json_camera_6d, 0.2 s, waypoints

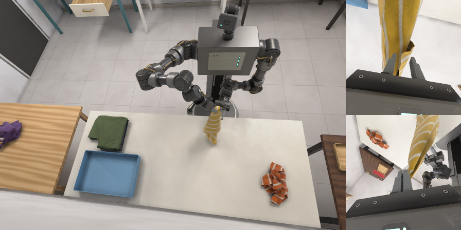R 231 -26 1083, 66 38 64, -48 -44 76, 2. L 321 15 1349, -33 87 -37, 94 25 -24, 36. Base. Camera 2270, -12 -42 -90
{"right": {"position": [0.231, -0.026, 1.083], "rotation": [-0.572, 0.813, 0.104, -0.484, -0.438, 0.758], "gripper": 0.002}, "left": {"position": [0.321, 0.015, 1.349], "rotation": [0.118, 0.424, 0.898, 0.937, 0.251, -0.242], "gripper": 0.036}, "base": [0.000, 0.000, 0.000]}

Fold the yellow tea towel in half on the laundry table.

{"right": {"position": [0.231, -0.026, 1.083], "rotation": [-0.572, 0.813, 0.105, -0.484, -0.439, 0.757], "gripper": 0.003}, "left": {"position": [0.314, 0.031, 1.343], "rotation": [0.119, 0.422, 0.899, 0.937, 0.252, -0.243], "gripper": 0.036}, "base": [0.000, 0.000, 0.000]}
